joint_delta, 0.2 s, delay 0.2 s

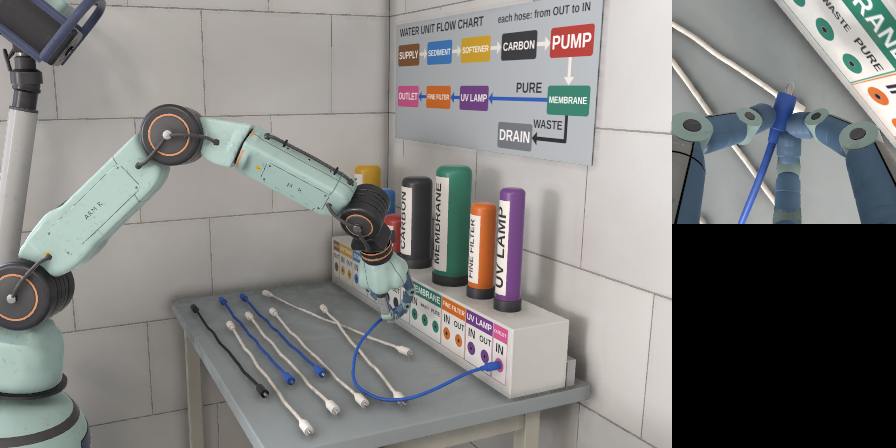R joints 24 28 80 40 53 24, 606 -148 93, 40 31 -86, 38 -91 -15, 6, tips 0 -15 144, 4 7 144, -5 7 141. Torso joints 128. Base. Camera 4 -1270 523, 39 90 -20, 92 -39 0

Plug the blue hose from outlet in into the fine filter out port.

R534539468463415720529t500532476i467477461m529479469 B500500500
